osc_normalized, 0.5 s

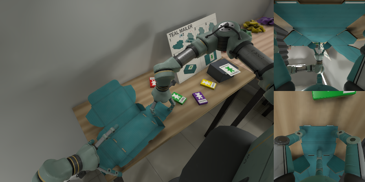R 470 -155 22, 0 -1 -100, -86 52 0, 77, tips 0 -51 147, 38 22 146, -38 22 147. L 476 156 56, -2 -85 -52, 87 25 -43, 142, tips 0 109 127, 95 -55 129, -96 -55 129. Base. Camera 200 252 675, 49 -46 -74, -71 -70 -4

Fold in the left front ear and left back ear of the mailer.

[-0.004, -0.003, -0.036, 0.000, 0.000, 0.000, -0.29, 0.000, 0.000, 0.000, 0.021, 0.005, 0.000, -0.029, 0.017, 0.000, -0.001, -0.013, -0.002, -0.009, 0.001, -0.001, -1.00, 0.000, 0.000, 0.000, 0.000, 0.000, 0.000, 0.000, 0.000, 0.000, 0.000, 0.000, 0.000]
